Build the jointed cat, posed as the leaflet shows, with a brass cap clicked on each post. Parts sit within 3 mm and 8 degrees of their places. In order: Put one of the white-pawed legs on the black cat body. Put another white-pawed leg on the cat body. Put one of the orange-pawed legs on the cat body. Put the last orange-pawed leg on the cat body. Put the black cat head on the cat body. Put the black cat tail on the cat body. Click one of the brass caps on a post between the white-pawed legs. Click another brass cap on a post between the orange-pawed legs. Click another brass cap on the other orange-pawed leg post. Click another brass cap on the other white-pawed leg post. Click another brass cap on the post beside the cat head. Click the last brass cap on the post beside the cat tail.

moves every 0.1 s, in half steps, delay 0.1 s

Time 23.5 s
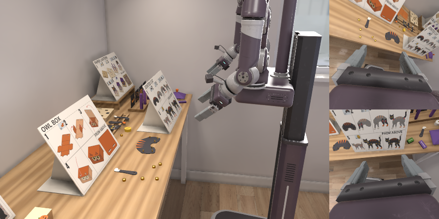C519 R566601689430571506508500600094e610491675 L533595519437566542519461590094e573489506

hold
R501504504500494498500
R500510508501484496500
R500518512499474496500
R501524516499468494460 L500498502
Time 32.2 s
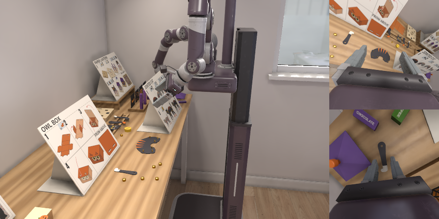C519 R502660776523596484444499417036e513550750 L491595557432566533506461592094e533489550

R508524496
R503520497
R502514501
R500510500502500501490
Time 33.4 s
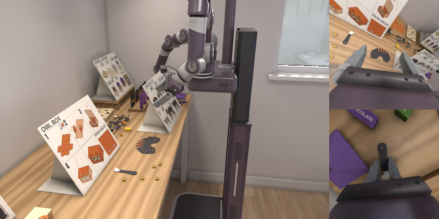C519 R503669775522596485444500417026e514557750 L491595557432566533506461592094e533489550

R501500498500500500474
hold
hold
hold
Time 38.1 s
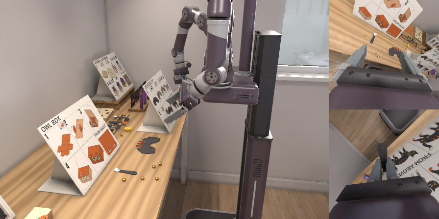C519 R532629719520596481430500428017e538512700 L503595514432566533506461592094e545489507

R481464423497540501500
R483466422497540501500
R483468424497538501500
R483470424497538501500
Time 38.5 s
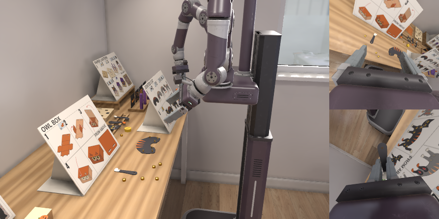C519 R528622703514596477413500451017e537503692 L503595514432566533506461592094e545489507

R483474424497538501500
R481476423497540501500
R480478425497540501500
R480480425497540501500
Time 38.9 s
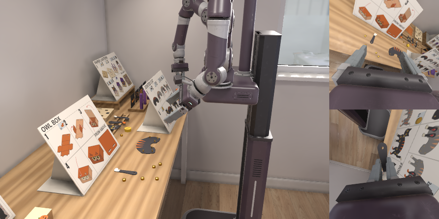C519 R524616685506596473402500481017e538495680 L503595514432566533506461592094e545489507

R482484426497538501500
R482486426497538501500
R481488427497540501500
R481490427497540501500
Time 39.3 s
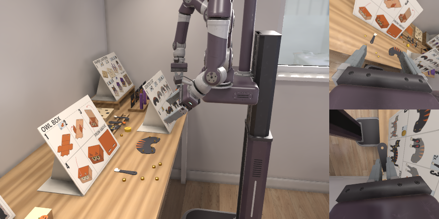C519 R520613671499596473400500505017e538491672 L503595514432566533506461592094e545489507

R480492427499538502500
R480492425499538502500
R482494426497540501500
R481496427497540501500
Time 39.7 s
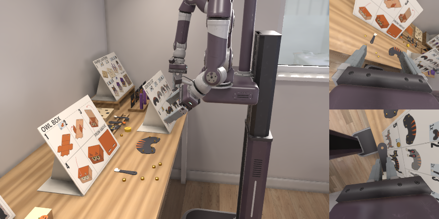C519 R516612655491596475406500533017e538489661 L503595514432566533506461592094e545489507

R481500429497538501500
R481502429497538501500
R481504427497540501500
R481508427497540501500
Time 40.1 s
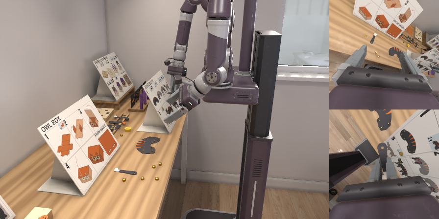C519 R512612640485596478419500558017e541490649 L503595514432566533506461592094e545489507

R481514427497538501500
R481518429497538501500
R481520429497538501500
R481524429497538501500
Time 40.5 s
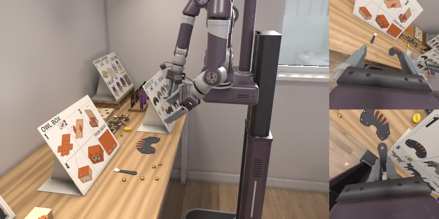C519 R508615625479596484439500579017e543494639 L503595514432566533506461592094e545489507

R483530428497538501500
R483534428497538501500
R483540428497538501500
R485546429498538499500
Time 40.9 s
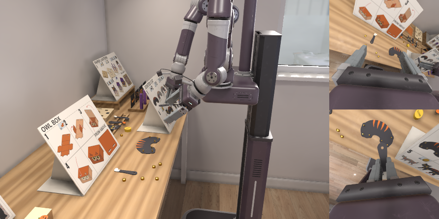C519 R504622610475596490463499593017e544503629 L503595514432566533506461592094e545489507

R485552431498538499500e482560443 Le501500498
R483558430497538501500e478566437 Le501500496
R481564427497538501500e480574438 Le499500496
R484568426497538501500e482580436 Le499500496
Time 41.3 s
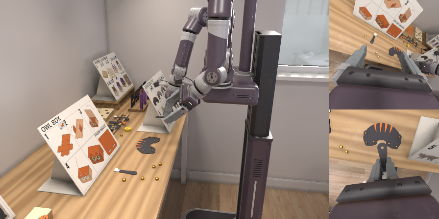C519 R501633595473596498490499599017e541515617 L503595514432566533506461592094e545489507

R483570428497538501500
R483572428497538501500
R485574429497538501500
R486574433497534501500
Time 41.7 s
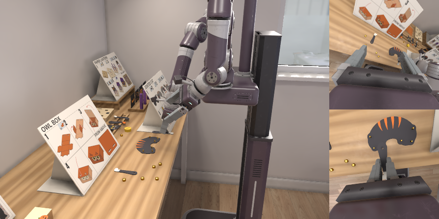C519 R497649580474596506518499598017e536533603 L503595514432566533506461592094e545489506

R491566454497524501500
R496552475497512501500
R499528491
R501508498497502501500
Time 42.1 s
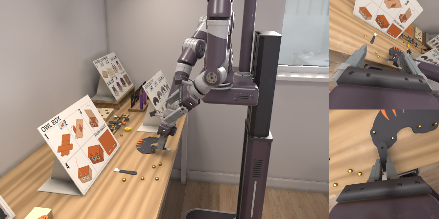C519 R495663570475596511536499593017e534549594 L503595514432566533506461592094e545489506

hold
hold
R497502501
R494504504
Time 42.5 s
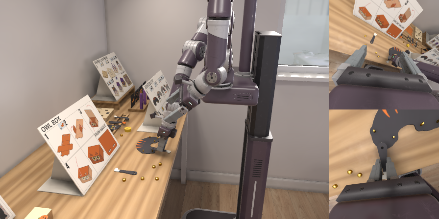C519 R495664570474596510537500593017e534550594 L503595514432566533506461592094e545489506

R494504506
R496504505
R499506504
R499506502
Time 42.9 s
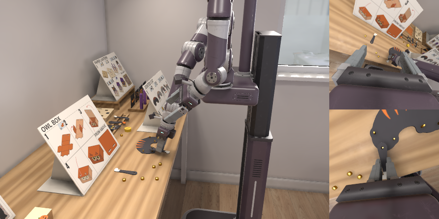C519 R494665570475596510536500593017e533551595 L503595514432566533506461592094e545489506

R500506500
R502506501
R502508501500500500500
R501508503
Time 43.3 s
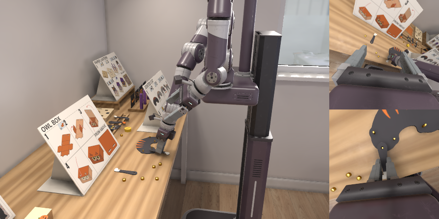C519 R494666570474596510537500593017e533552594 L503595514432566533506461592094e545489506

R499506502
hold
hold
R502500501
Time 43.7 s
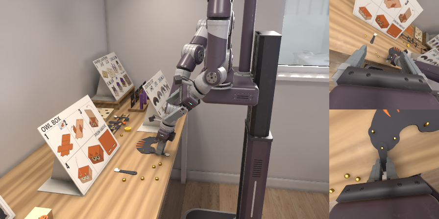C519 R494668570475596510537500593017e533554594 L503595514432566533506461592094e545489506

hold
hold
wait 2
R499498504
hold
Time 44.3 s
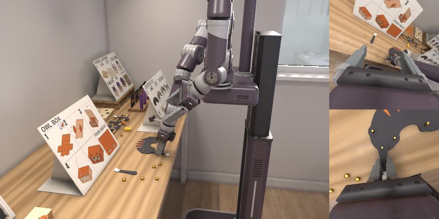C519 R494668570474596510537500593017e533554594 L503595514432566533506461592094e545489506

hold
hold
R501498503500500500510
R501498503500500500508
hold
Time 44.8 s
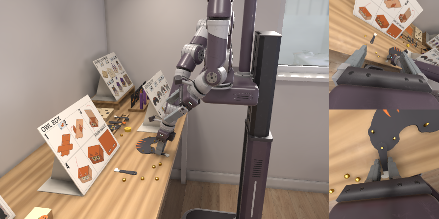C519 R494668571475596510537500593027e532554594 L503595514432566533506461592094e545489506

hold
R501486503 L501498509498506499500
R501464504 L500498523498516499500
R501440520501502503500 L499498538497526497500
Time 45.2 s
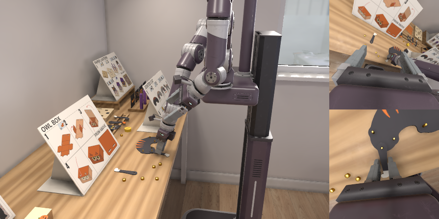C519 R494666571474596510537500593025e533553594 L503595515433566534509461592094e545489507

R500424547504504508500 L500500547495532496500
R498420571506504513525 L500498553495536496460
R499422587508506513500 L500498553495538496460
R499426591508508513500 L501500551492538497460
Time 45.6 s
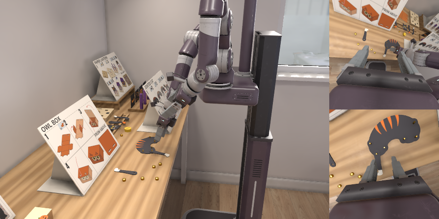C519 R493651581468594513538501592050e536539601 L502595524445569547529463588068e540487509

R499428593510508514500 L499500551492538497482
R498428593509508516500 L499502551494538498500
R498428595509508516500 L498506546494538498500
R500428596510508514500 L499512544494538498500
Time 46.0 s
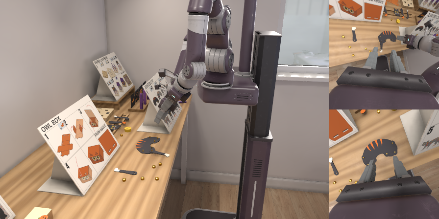C519 R493635599459589518543501590050e542526613 L502596535461573557552467578036e533486514

R500426594510506514500e492414516 L499514544494538500500e466510524
R498426593512508515500e483410511 L498516542494538500500e468510525
R498428593510508514500e501428526 L495516537492538499500e478506513
R498428595510508514500e514440539 L496518535491538501500e478504513
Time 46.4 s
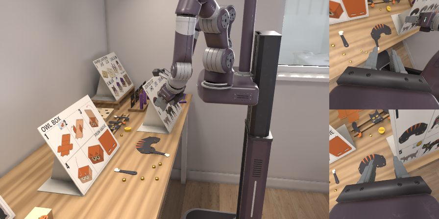C519 R493620618451584525547501588050e544510621 L501599544479576562572469562036e525488519

R502426596512508515500e516442540 L495520537493538502500e458514521
R500426596512508515500 L494522534493538502500
R499426593512508515500e516446538 L492522527493538502500e476508513
R500426594512508515500 L493522525492538504500
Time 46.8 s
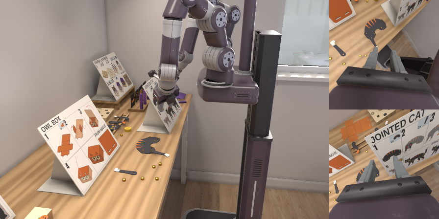C519 R492605637444576532551500586050e549498631 L500604551496579561587473541036e516491524

R500426589512508515500 L491524524492538504500
R499436580510508514500 L491524520494538504500
R500450564509506510500e508480513 L488524517494538504500e451518518
R502468541506504506500e510484512 L486526514494538504500
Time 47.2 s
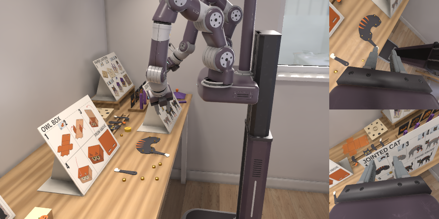C519 R492591654439569539554500584050e554488638 L498609555511582556596476516036e509495530

R500484519e506494506 L487528512494538504500
Re498498499 L487526508495536507500
L483526505495538507500
L482528502495538507500
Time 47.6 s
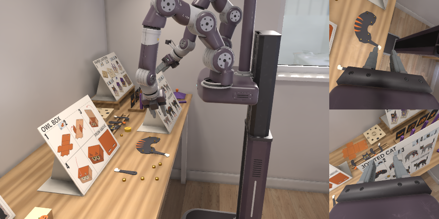C519 R492588658438567541555500583050e555485640 L494615557523585548597480489036e500499534

L482528502495538507500
L481528500495538507500
L480530497495538507500
L479530493497536508500
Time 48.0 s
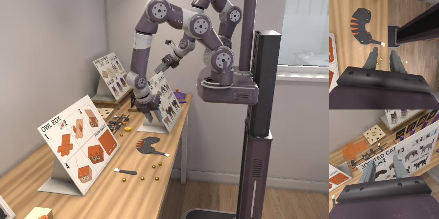C519 R492588658438567541555500583050e555485640 L490622557532587538591483463036e494505539

L478530490497538508500
L475528487497538508500
L473528486497538508500
L474530482499538508500
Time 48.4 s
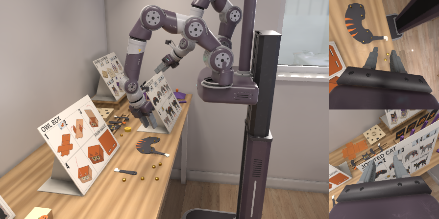C519 R492588658438567541555500583050e555485640 L485629555536589527578486439036e489511543

L473530482499538508500
L471530479499538508500
L472530477499538508500
L470530477501538509500
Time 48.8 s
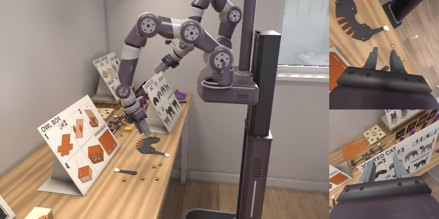C519 R492588658438567541555500583050e555485640 L478635550538591516558490419036e484518544

L469530474501538509500
L470530472501538509500
L468530471501538509500
L466530471502538507500
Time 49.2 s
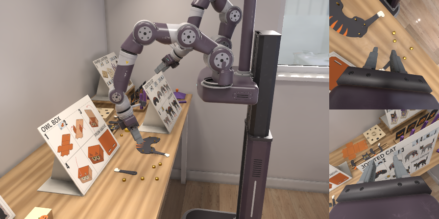C519 R492588658438567541555500583050e555485640 L471643544535593506531494405036e481527544

L467530469502538507500
L467532467502538507500
L465532466504538508500
L465532468504538508500
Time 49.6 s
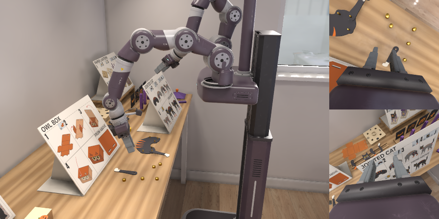C519 R492588658438567541555500583050e555485640 L464649538533594499507497400036e479533543

L465532468504538508500
L468532470502534505500
L476534477502526505500
L488526487501516503500
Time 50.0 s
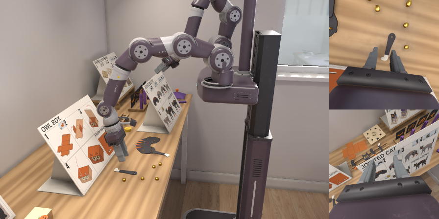C519 R492588658438567541555500583050e555485640 L457657531529596494481500402036e477541541

L496512494501506503500
hold
hold
hold
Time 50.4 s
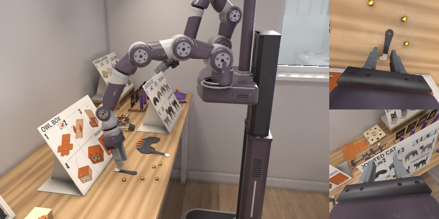C519 R492588658438567541555500583050e555485640 L456659530527596494477501403036e477545540

hold
hold
L503496503
hold
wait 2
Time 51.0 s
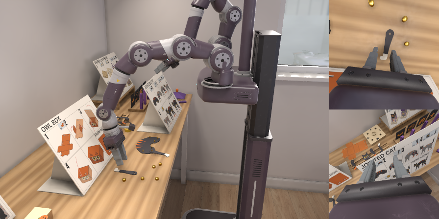C519 R492588658438567541555500583050e555485640 L456659530527596494477500403036e477545540

L512516491
L520534486
L521534484
L515522488497500501500
L508514494
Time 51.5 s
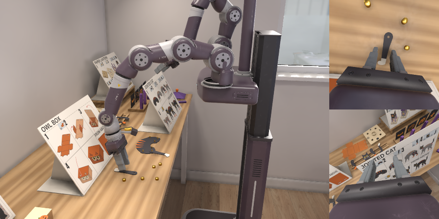C519 R492588658438567541555500583050e555485640 L459665527527596494477501403036e477550538

L504508499500500500490
L502504501500500500500
L502504501
L502504501
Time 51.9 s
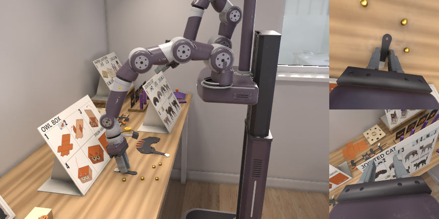C519 R492588658438567541555500583050e555485640 L459667527527596493477500403026e477551538

L502502501
L502502501
L502502501500500500474
hold
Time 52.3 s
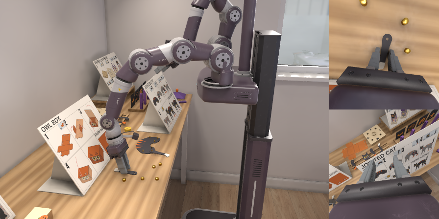C519 R492588658438567541555500583050e555485640 L459668527527596493477500403026e477552538

hold
hold
hold
hold
L504480501499502502500
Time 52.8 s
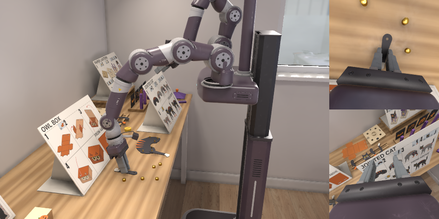C519 R492588658438567541555500583050e555485640 L459668527527596494477500403017e477552538

L507460505499508502500
L510458512500520500500
L517470519501532498500
L518480521500536500500
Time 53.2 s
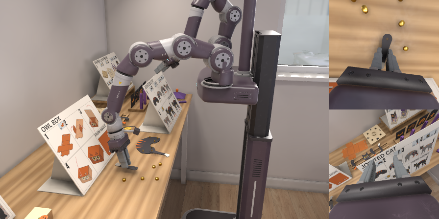C519 R492588658438567541555500583050e555485640 L461662529526596491467500406017e478545539

L517484523498538499500
L518488521498538499500
L518490521500538500500
L519490524501538498500
